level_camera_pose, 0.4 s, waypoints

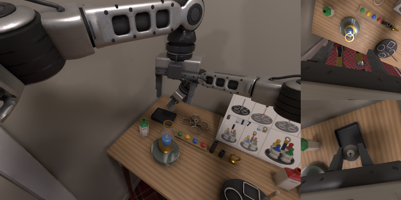R 112 394 516, -38 88 29, 61 0 79, 37. L 73 210 314, 0 100 0, 93 0 -37, 85. Base. Camera 518, 0 58 81, 100 0 0
R528598379462588529561500579037 L518553329500600500593500463085 B500500500

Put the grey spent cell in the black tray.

R521606383464588531566500575034
